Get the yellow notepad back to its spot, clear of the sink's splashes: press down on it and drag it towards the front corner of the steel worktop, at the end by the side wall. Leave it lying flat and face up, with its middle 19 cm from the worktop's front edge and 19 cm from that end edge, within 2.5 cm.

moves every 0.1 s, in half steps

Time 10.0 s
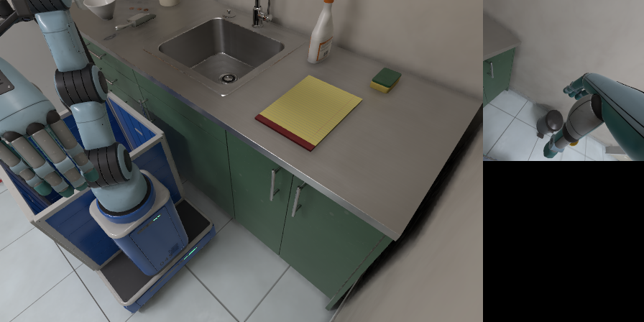C551 R423581325500600500573500432114t518487647i525624648m505625649r485625645l467623622e374558443

hold
R512504515
R531510536499498497500
R549516557497496496500
R559518567496496495500
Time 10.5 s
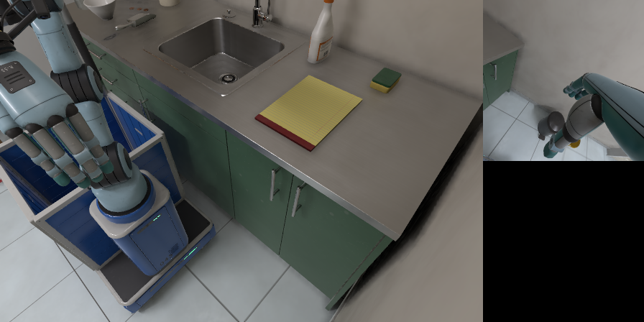C551 R429582331501600499574499433114t518487647i525624648m505625649r485625645l467623622e367560444

R563520569497496496500
R561518568498494495500
R559518565498494495500
R557518564498496495500
R557520564498496495500
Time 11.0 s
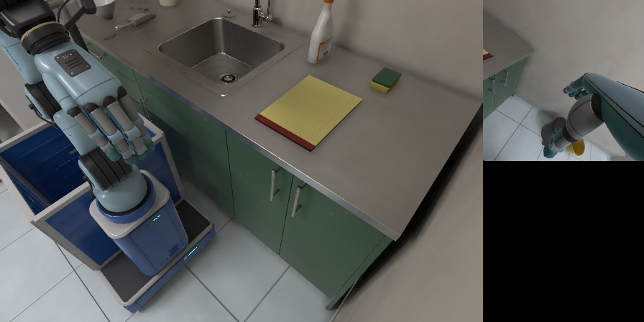C551 R441587345503600497576496435114t518487647i525624648m505625649r485625645l467623622e340564435

R557520564498496495500
R557520564498494495500
R559520565498494495500
R559522567498494495500
R561524568498496495500
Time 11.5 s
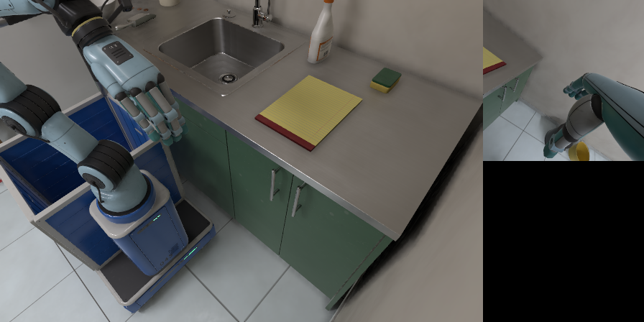C551 R454591359506600495578492438114t518487647i525624648m505625649r485625645l467623622e323565409

R566526573498496495500
R570528578498494495500
R575530585498494495500
R580534592498494495500
R583538596498494495500
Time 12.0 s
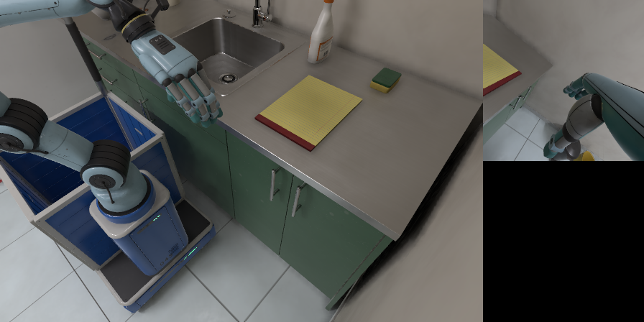C551 R470597376510599492579488440114t518487647i525624648m505625649r485625645l467623622e329560382

R585540597498492495500
R586542595498492495500
R586542595499492493500
R584544594499494493500
R584544594498494495500
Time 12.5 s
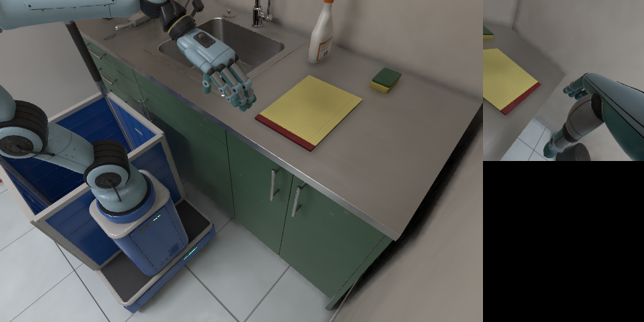C551 R488606396514599491581483445114t518487647i525624648m505625649r485625645l467623622e350553373

R584544594498494495500
R584548594497492494500
R582548593497492494500
R583552591497492494500
R583552591498494495500
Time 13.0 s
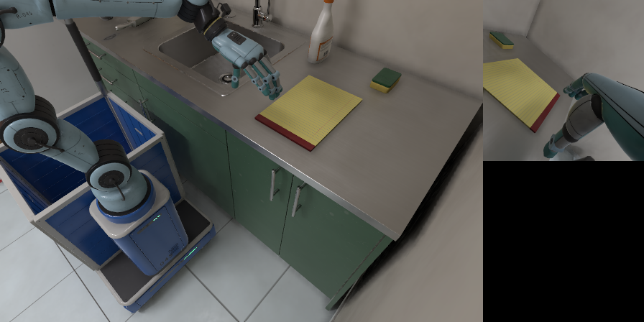C551 R506616416518598488583478449114t518487647i525624648m505625649r485625645l467623622e373548380

R582556589499494493500
R581556590499494493500
R580558588497494492500
R574556582497494494500
R563550569498494495500
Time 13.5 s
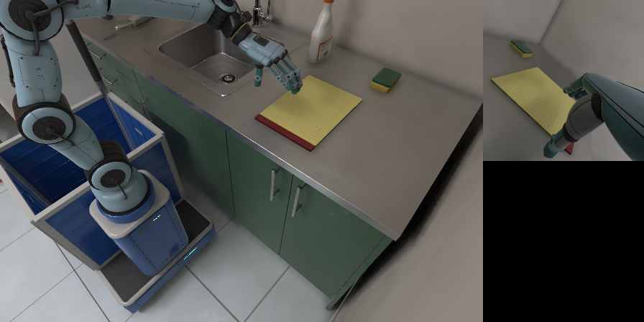C551 R523628434523596487584474453114t518487647i525624648m505625649r485625645l467623622e394549392

R546538549
hold
hold
hold
hold
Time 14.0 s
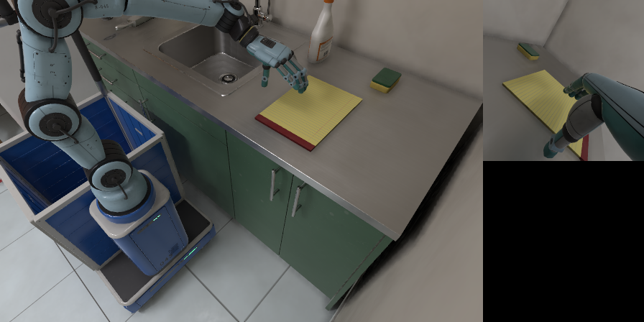C551 R528631439524596487585473454114t518487647i525624648m505625649r485625645l467623622e401550397

R500500500
hold
Rt521510502i501508497m500504500r500501500
Rt557546496i503524488m500520497r499509497l499502499
Rt571581475i505538475m500537489r497526489l495507495
Rt546605452i505536472m500547477r496532484l490516488
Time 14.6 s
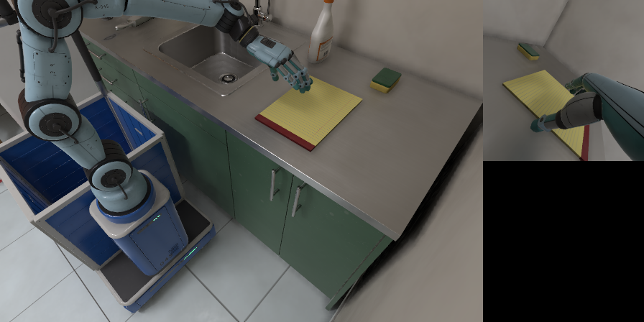C551 R528631439524596487585473454101t573526644i528645639m505645646r484635641l465625621e401550397

Rt496597445i504525478m501532481r496531481l489518484
Rt473561463i502511489m501516487r497522483l490517483
Ri501505494m500509491l495509489
Rt488508497i500501499m500506494r499507492
R500504500i501505494r499503496
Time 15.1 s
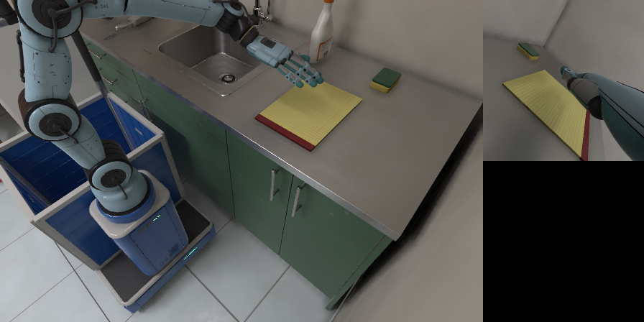C551 R528631439524596487585473454033t567623589i531665622m505681622r480671618l454642606e401550397

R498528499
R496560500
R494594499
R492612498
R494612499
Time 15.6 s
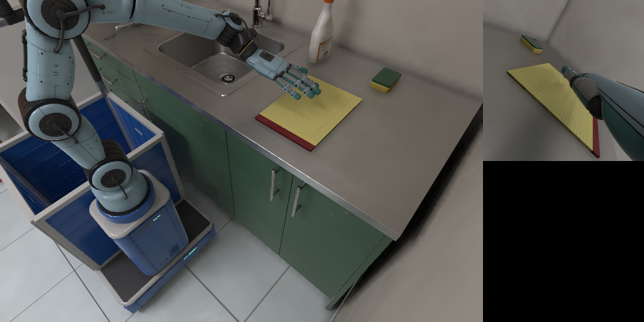C551 R527644439524596487585473454034t566624589i531668619m505682622r479672616l454643606e404552400

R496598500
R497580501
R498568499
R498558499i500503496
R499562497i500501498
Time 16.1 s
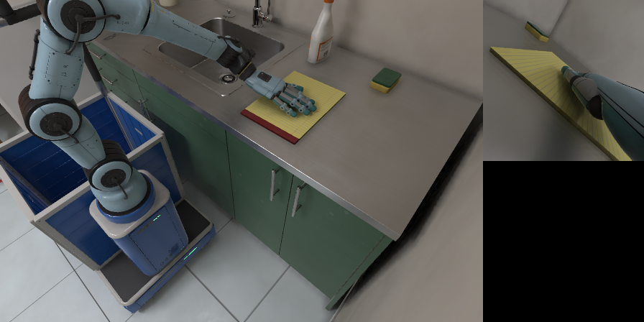C551 R526660439527595486584470455037t566624589i531672614m505685618r479674614l453644605e409556403

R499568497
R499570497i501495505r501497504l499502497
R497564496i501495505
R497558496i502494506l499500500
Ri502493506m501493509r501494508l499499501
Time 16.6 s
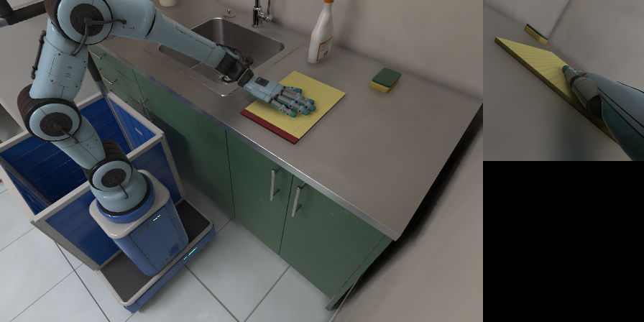C551 R527664439534593483581462455040t566625587i531676609m504689613r478678609l453649598e411559406

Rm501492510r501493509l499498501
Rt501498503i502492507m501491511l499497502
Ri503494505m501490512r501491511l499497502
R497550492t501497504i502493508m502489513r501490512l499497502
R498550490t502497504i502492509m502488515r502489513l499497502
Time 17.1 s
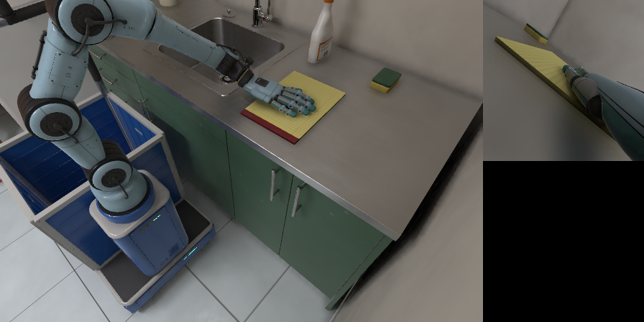C551 R527664439534593483581462455039t566625586i532675607m505689613r478678609l452650597e411559406

R503550486t501497505i502492510m502487516r502488514l499498501
R507550483t501497505i501492510m502486516r502487514l498498501
R513552475509498525500t501497505i501492511m501484518r501486515l498499499e527494501
R519552469t501496505i501492510m501483518l498500498
R528554456t500497504i501492510m501483518r501488513l498501497
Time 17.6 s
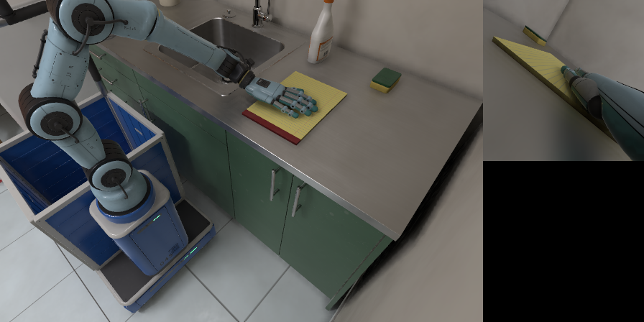C551 R530663437537591482580459457039t568623589i533672612m506686618r479675612l452648599e412558406

R539554444t499497504m501482518r501487514l498502495
R553554426t499498503i499492510m500481519l499502495
R566554408t499498503i498491510r500487514l499503493
R577556393t500499502i497491510m499481519r499486514l501502497
R582556387t499499502i496491511m498481519r498485515l501501499
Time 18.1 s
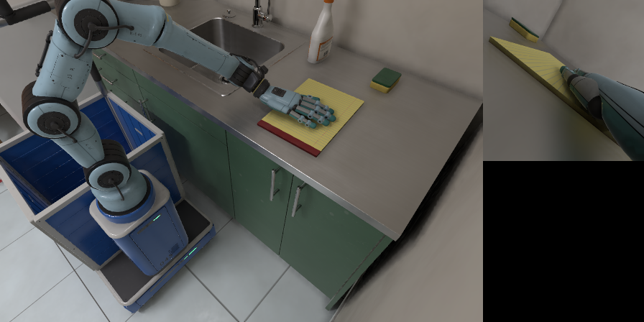C551 R542663423537591483580459457039t569621589i535672613m508685619r482674614l451648599e416559403

R585556386t498500502m497480519l501500500
R587556386t499500502i495490512m496479520r497484516
R590556385t498500502i495491510r496484517
R593556384t497501501i495491510m495478521r496483517l500499501
R589558391t494501502i494490511m495477521
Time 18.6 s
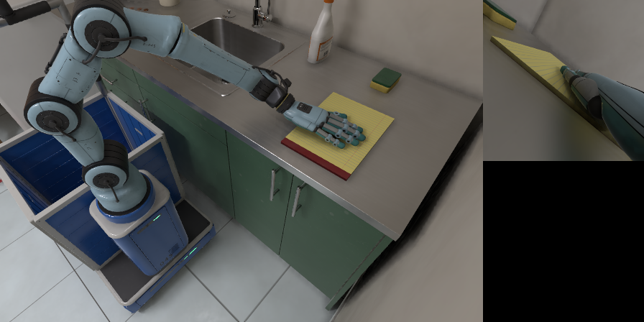C551 R559663403535592482581460456039t569622589i533673613m507685618r480674614l452647601e424563399

R580558404t494501502i495491510r496482517
R566558422i495490510m496476522
R551558437t496501501m496475522l501500499
R539558453i496489511m496475523r497482517l502500499
Ri496488512r498482517l502501498
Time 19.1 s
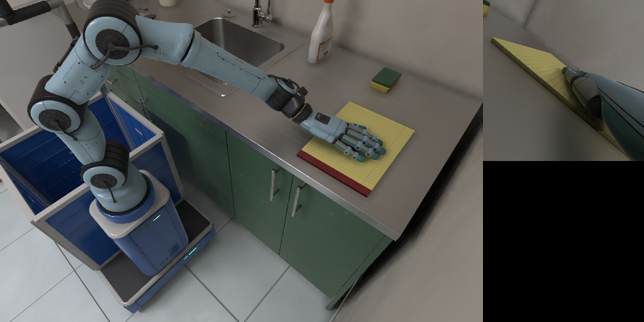C551 R568662392535592481580460456036t563624590i532672614m505684620r478673615l452645603e430565396

Ri496488512m497475522l502501498
Rm497475522l501501497
Rt500500499l500502496
Rt501500499i497488512m497474523r499482517l500503494
R514558482t502500499i497487513l499504493
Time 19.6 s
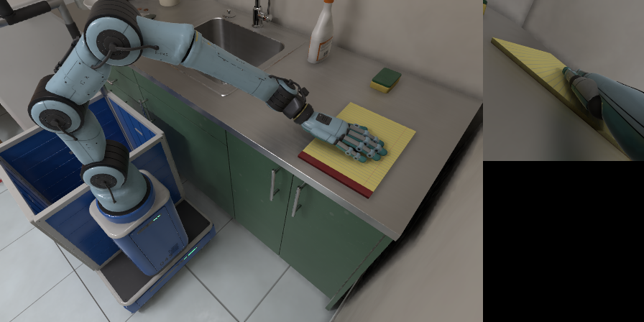C551 R568662392534592481580460456036t563624589i531671614m505684620r478673615l453646602e431566396

R514540482t503500499l499504492
R511516483l499503496
R511482483t502500500m498474522l499501498
R513444484t502499500
R504410488r500485513
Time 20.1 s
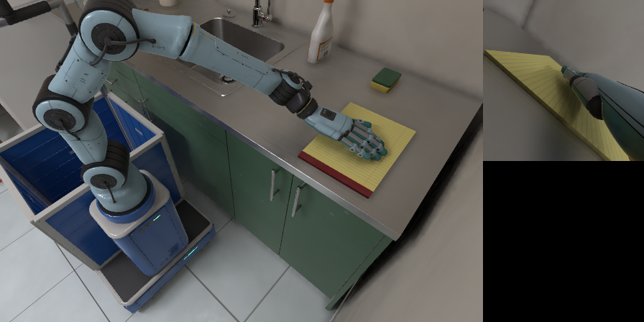C551 R569656391530594484583466455023t567623589i529660626m504669634r478659629l453646602e430562395

R490384497t499500500i500499501m498479515r500493505l499501498
R472376510i503508493m500495504r501509492l500501498
R467388516i503510491m502515489r501516486
R475424514i502509491m502522483r501514487
R485460508m502518485r500508492
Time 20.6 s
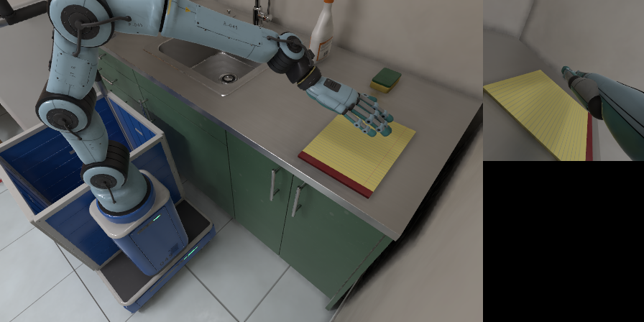C551 R564634393525596487585472455030t565624589i531669617m505673631r479670619l453645604e421553393

Rm501511490r500503496
Rm500507493
R500500500m500504495
hold
hold
